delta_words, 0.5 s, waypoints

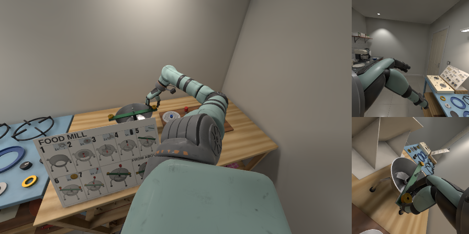R -114 462 568, 1 100 -1, -95 1 -32, 24, tips 12 18 104, 17 56 105, 3 54 106. L -421 46 -263, -60 55 58, 78 27 56, 81, tips 13 10 103, 18 -89 104, 3 -89 105. Base. Head -80 43. Camera 631, 2 69 72, 100 -3 0

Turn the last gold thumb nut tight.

R right 2 up 1 away 1 cw 63 close 19t501512498i500490498m500496498 L right 1 up 1 near 1 tipaway 0 B499500500
